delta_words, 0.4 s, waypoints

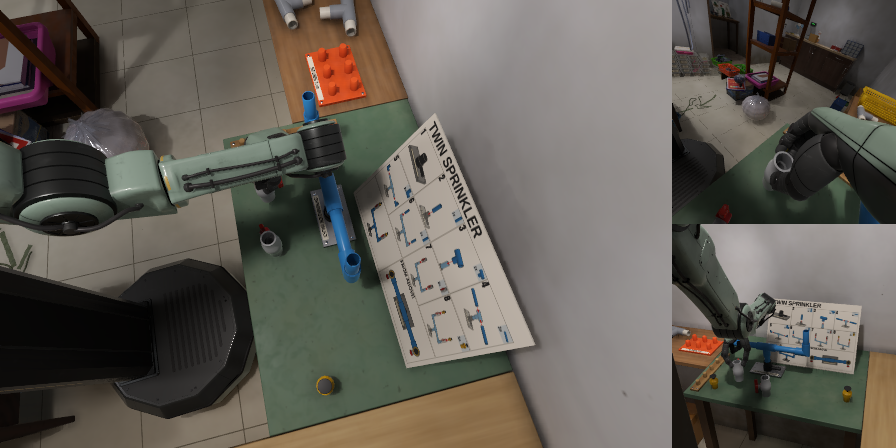R -178 697 365, -26 95 -17, -54 0 84, 27, tips 20 33 148, 31 79 149, 8 80 150, -13 51 67. Base. Camera 821, -2 94 35, 100 2 0

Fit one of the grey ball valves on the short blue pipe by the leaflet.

R right 21 up 14 near 14 tipnear 17 cw 21 tipright 3 close 15t501515496i499493498m500491497r500500500 B500500500
